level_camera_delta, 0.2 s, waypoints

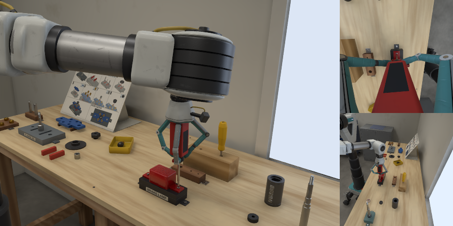R 37 448 843, 0 100 0, -94 0 -34, 26, tips 0 -18 166, 19 9 167, -15 11 166. Base. Camera 567, 1 32 95, 100 -2 0

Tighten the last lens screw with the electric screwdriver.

R500506498500501500486t500513493i480491490m517490490 B500500500
